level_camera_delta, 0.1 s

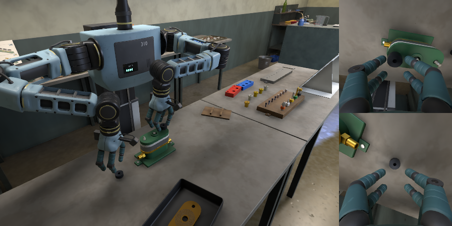R -203 488 526, -11 99 2, -19 0 -98, 37, tips 19 -27 131, 19 27 131, -19 27 131, -19 -27 131. L -46 436 691, -8 99 7, -62 1 -79, 35, tips 18 25 131, 19 -26 131, -19 -25 131, -19 25 131. Base. Camera 554, -1 49 87, 100 2 0

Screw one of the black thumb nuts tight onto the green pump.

R500500500t500500500i500500500m500500500r500500500 L497499490500427501500t500501501i500500500m500500500r500500499 B500500500
